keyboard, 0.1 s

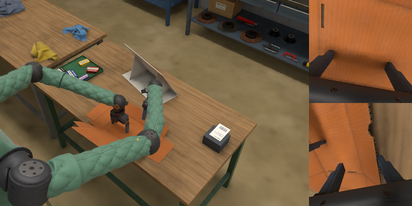R -32 1404 1270, -22 93 -29, 57 36 74, 69. L -204 1456 1227, -3 100 -4, 78 0 -62, 109. Base. Camera 2251, 1 71 70, 100 -1 0

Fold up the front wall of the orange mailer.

R> x1
